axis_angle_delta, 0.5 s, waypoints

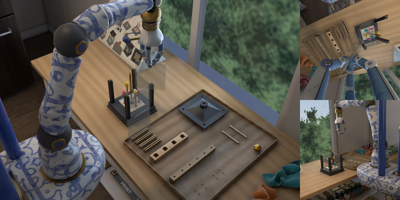R 488 36 349, -3 -3 -100, 76 65 -4, 1, tips 0 -11 146, 7 4 146, -6 4 146. Base. Camera -152 -791 1135, 45 58 -68, 79 -61 0

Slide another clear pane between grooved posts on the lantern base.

position: -3.6 10.0 1.7; rotation: -0.06 0.00 -1.00 25.6; gripper: 0.0; thumb: 0.0 0.7 -0.4; index: -1.0 -0.6 -0.6; middle: 0.9 -0.6 -0.6
base: 0.0 0.0 0.0
